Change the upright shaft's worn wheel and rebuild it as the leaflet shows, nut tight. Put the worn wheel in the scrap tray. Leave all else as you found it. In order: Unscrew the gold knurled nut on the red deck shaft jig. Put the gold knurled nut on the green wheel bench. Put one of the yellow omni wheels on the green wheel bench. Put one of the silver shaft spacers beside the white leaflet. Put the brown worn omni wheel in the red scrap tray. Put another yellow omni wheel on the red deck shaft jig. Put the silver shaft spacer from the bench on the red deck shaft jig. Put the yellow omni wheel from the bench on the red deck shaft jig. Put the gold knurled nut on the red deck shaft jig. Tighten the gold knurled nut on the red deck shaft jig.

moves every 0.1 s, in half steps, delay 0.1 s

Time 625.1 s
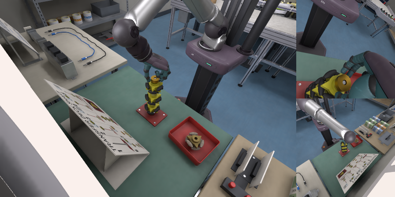C548 R507604370500600500595500531036t515520624i524573625m506572626r490540566l479539560e523528432

R500498502500504500500t500504500i500495500m500494500
Rt500504500i500495500m500494499
R500498504500504500500t500506498i499497499m500496498
Rt501518495i498492498m500491496r500500498l500500498
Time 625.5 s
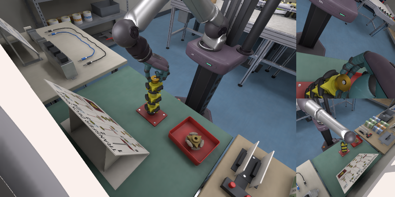C548 R507604370500600501596500529029t515523625i524568626m506567626r490540566l479539560e523528432

R500500504500504500500t503530489i498486495m500485493r500500497l501500497
R500498502500510500500t504533488i498484495m500483493r500500497
R502498502500548502500i498483495r500500497l501501497
R502498504500590502500m499483493r500500497
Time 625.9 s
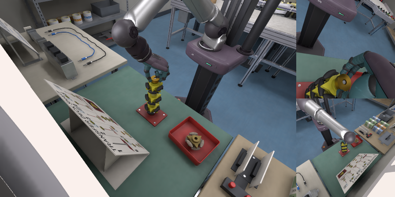C548 R507604370500600501597500525026t515526624i524567625m506566625r490540563l479539557e523528433

R500498504498624502500r500500497l500500498e534444569
R500498502498638500500r500500497l500500498
R500498502498642500500
R500498502498644500500r500501497l500501498
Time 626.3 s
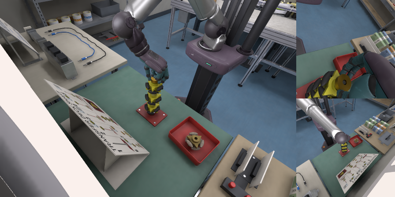C548 R507604370499600501592501461025t513525624i524566625m506565625r490540559l479540554e530518445

R500498502498644502500t506533487l500501498
R500498502498644502500
R500498502498644502500
R500498504498642502500r499501499l500501499
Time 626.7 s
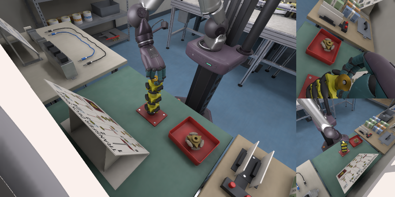C548 R506604370500600501535501407025t514525624i524566625m506565625r490541557l478541552e546506451

R502498504498626502500
R502498504500608502500
R502500502500594502500t506532488r500502499
R502500502500582502500
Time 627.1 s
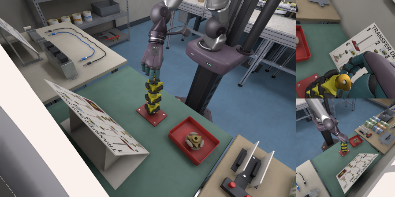C548 R506604371500600501473501404025t514526624i524567625m506565625r490542556l478542551e560500449

R502498502498572502500
R502498502498564502500
R502498502500562500500e553496458
R502498500500560500500
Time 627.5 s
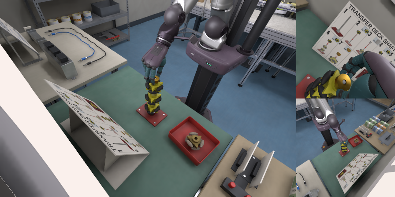C548 R506604371500600501432501427025t515526624i524567625m506565625r490543555l478542551e574497440

R502500500500564502500
R502500500500566502500e548506449
R502498500502570502500
R502498502502572502500
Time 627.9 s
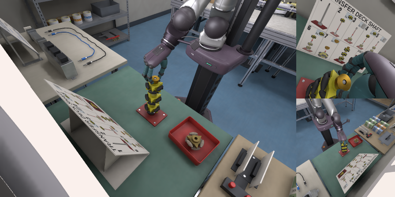C548 R506604371501600500411501455025t514526624i524567625m505565625r490543555l478542551e581498433

R502498502502590502500
R500498502502612502500
R500498500502630502500
R500498500502640504500m500485494
